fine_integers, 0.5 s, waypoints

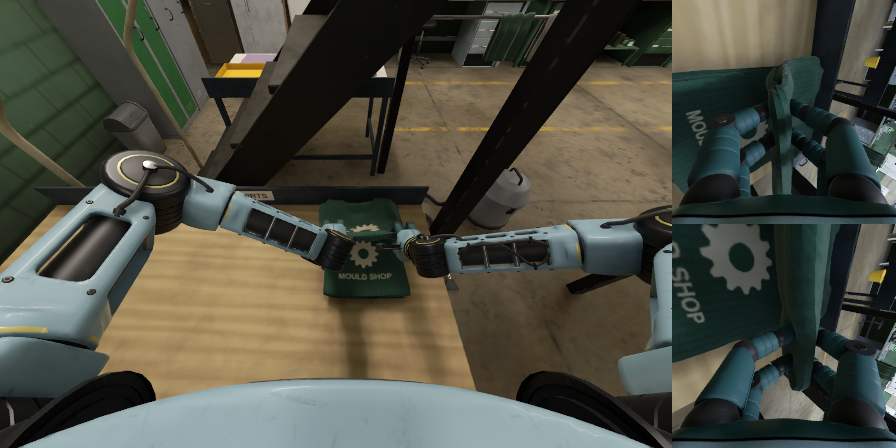R 476 -189 176, 64 1 -77, 77 1 64, 3, tips 18 7 126, 19 26 130, -19 25 130, -19 7 126. L 487 6 187, 65 1 -76, 76 1 65, 4, tips 19 9 129, 19 -11 128, -19 -9 128, -19 10 129. Base. Head 0 54. Camera 127 -1 750, 58 0 -81, 0 -100 0
47626,-18902,17629,18064,18313,6719,261,1775,747,12635,1857,2628,12981,-1857,2515,12965,-1857,706,12606,48715,579,18721,18046,18270,6684,363,1892,862,12887,1857,-1121,12803,-1857,-910,12794,-1857,978,12920,0,0,0,2,9492

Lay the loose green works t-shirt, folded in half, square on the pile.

41911,-19014,12433,18084,18311,6725,0,1895,2420,11391,1857,-899,11343,-1857,-885,11330,-1857,3237,10357,43036,412,13563,18106,18220,6662,0,1861,-1195,11697,1857,1906,10921,-1857,2023,10832,-1857,-2215,10725,5,15,2,-25,9481
